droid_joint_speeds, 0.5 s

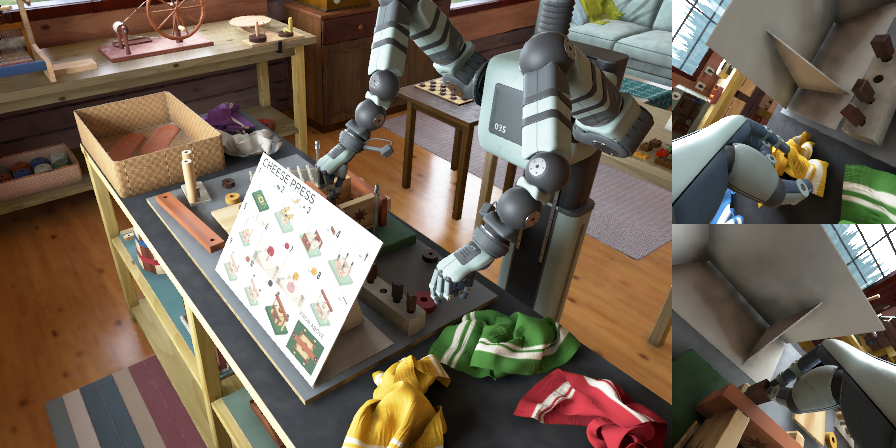R joints 141 14 25 117 33 13 4, 532 -172 984, 6 -1 -100, 99 -11 6, 0, tips 12 35 104, 14 44 106, 6 37 57, -8 35 51. L joints 131 -12 -36 101 -47 5 -10, 563 244 978, 0 0 -100, -95 31 0, 24, tips 13 -14 104, 13 -64 105, 5 -37 62, -8 -34 56. Torso joints 736. Base. Camera 1167 745 1633, -48 -68 -55, -82 58 0

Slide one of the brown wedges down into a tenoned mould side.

[0.07, 0.01, 0.01, 0.01, 0.01, -0.06, 0.00, 1.00, 0.000, 0.000, 0.000, 0.000, 0.000, 0.000, 0.000, 0.000, 0.000, 0.000, 0.000, 0.000, 0.01, 0.00, 0.00, 0.01, 0.00, 0.01, -0.01, 0.71, 0.000, 0.000, 0.000, 0.000, 0.000, 0.000, 0.000, 0.000, 0.000, 0.000, 0.000, 0.000, 0.000, 0.000, 0.000, 0.000]
